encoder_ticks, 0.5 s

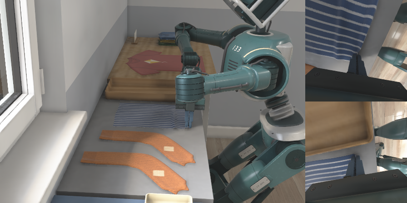R joints 91 37 -102 135 -97 81 7, 285 -106 773, 0 0 -100, -100 -1 0, 3. L joints 92 37 -103 135 82 -80 9, 286 105 773, 1 -1 -100, -100 -2 -1, 3. Torso joints 252. Base. Camera 373 1614 1461, 3 -93 -37, -100 -5 3
3084,2474,889,3582,944,2975,2130,3,3096,2474,875,3586,2985,1137,2155,3,252,0,0,2048

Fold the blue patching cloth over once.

3130,2482,957,3507,1098,3020,2034,0,3144,2487,943,3515,3142,1092,2056,0,252,0,0,2048
